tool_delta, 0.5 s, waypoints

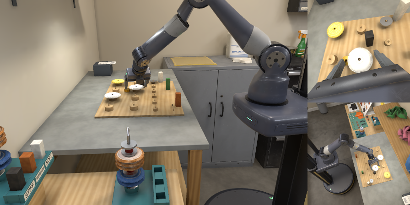R -97 359 1196, -19 76 62, 96 0 29, 92. Base. Camera 1302, -1 36 93, 100 2 0

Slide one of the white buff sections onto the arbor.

R501500500500500500454 B500500500
